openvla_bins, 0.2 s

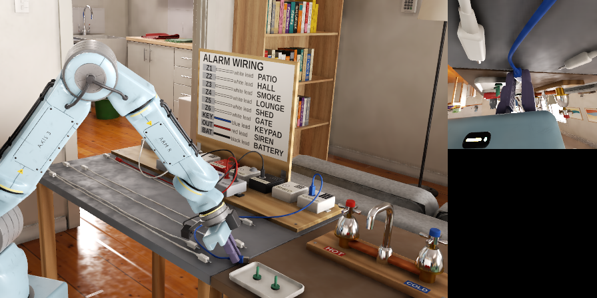R 26 236 1155, 45 88 14, 21 -26 94, 11. Base. Camera 1344, 4 -96 -28

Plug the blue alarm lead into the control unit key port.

128 111 125 128 117 127 0 128 128 128
